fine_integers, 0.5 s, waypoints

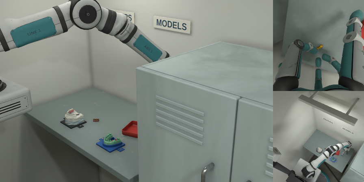R 677 -263 31, 0 0 -100, 53 85 0, 20, tips 0 -18 133, 109 -35 133, 11 15 133, -11 15 132, -112 -36 130. Base. Camera -332 -1017 695, 68 63 -37, 67 -74 -2
67683,-26257,3120,8733,30174,-31,2037,0,-1816,13289,10871,-3514,13300,1096,1451,13275,-1095,1454,13223,-11175,-3617,13029,0,0,0

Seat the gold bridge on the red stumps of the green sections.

66890,-26009,1664,8160,30353,-31,1989,0,-1817,13291,11247,-3627,12920,1121,1469,13294,-1110,1460,13218,-11304,-3695,12897,-15,10,0
